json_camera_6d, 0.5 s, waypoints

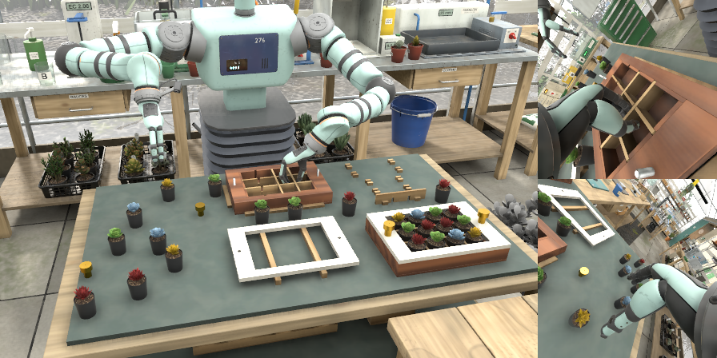R -274 -74 1203, 0 87 49, 21 48 -85, 81, tips 13 -10 103, 18 89 104, 3 90 105. L 66 9 1334, -2 90 43, 99 -4 13, 9, tips 13 -29 104, 18 -50 105, 3 -50 105. Base. Camera 699, 0 -87 -49
{"right": {"position": [-0.274, -0.074, 1.203], "rotation": [0.978, -0.105, 0.180, 0.209, 0.481, -0.852], "gripper": 0.081, "thumb": [0.013, -0.010, 0.103], "index": [0.018, 0.089, 0.104], "middle": [0.003, 0.090, 0.105]}, "left": {"position": [0.066, 0.009, 1.334], "rotation": [-0.134, -0.432, 0.892, 0.991, -0.043, 0.128], "gripper": 0.009, "thumb": [0.013, -0.029, 0.104], "index": [0.018, -0.050, 0.105], "middle": [0.003, -0.050, 0.105]}, "base": [0.000, 0.000, 0.000]}

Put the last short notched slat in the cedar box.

{"right": {"position": [-0.274, -0.074, 1.203], "rotation": [0.978, -0.104, 0.181, 0.209, 0.481, -0.852], "gripper": 0.081, "thumb": [0.013, -0.010, 0.103], "index": [0.018, 0.089, 0.104], "middle": [0.003, 0.090, 0.105]}, "left": {"position": [0.070, -0.039, 1.306], "rotation": [-0.160, -0.437, 0.885, 0.987, -0.056, 0.151], "gripper": 0.029, "thumb": [0.013, -0.018, 0.104], "index": [0.018, -0.060, 0.105], "middle": [0.003, -0.061, 0.105]}, "base": [0.000, 0.000, 0.000]}
